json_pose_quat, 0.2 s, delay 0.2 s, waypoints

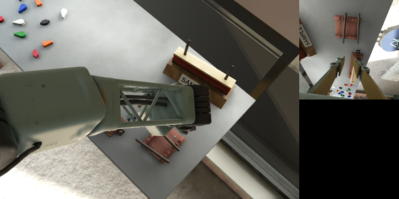R 876 -144 133, 0 44 -90, -100 2 1, 38. Camera 582 -393 1077, 34 25 -91, 69 -72 6
{"arm": {"position": [0.876, -0.144, 0.133], "rotation": [0.158, -0.680, 0.698, 0.159], "gripper": 0.038}}

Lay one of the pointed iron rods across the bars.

{"arm": {"position": [0.903, -0.232, 0.114], "rotation": [0.237, -0.654, 0.682, 0.226], "gripper": 0.034}}
